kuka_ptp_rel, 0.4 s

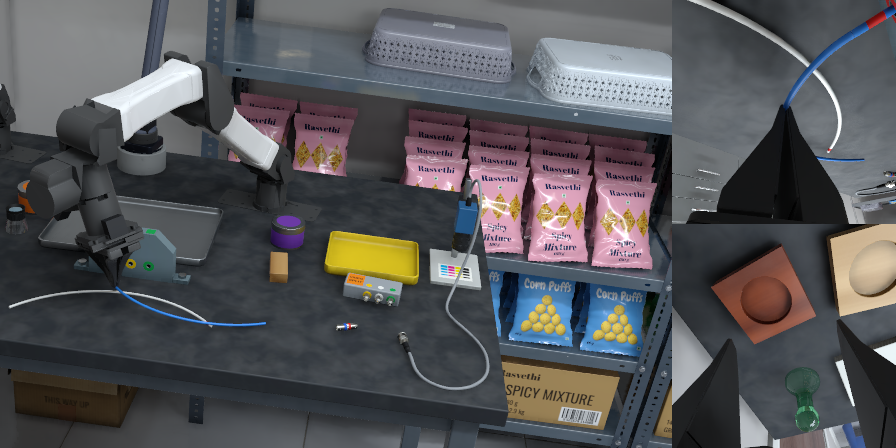R joints 0 26 74 81 89 1, 399 -293 118, -1 2 -100, 2 100 2, 75. L joints 19 53 46 83 112 70, 501 175 40, 9 36 -93, -78 60 16, 1. Camera 1600 702 774, -88 -15 -45, -22 97 11

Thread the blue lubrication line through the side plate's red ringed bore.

L: PTP_REL {A1 1.21, A2 0.00, A3 0.03, A4 2.24, A5 0.00, A6 -0.01}
L: GRIP(0.0)
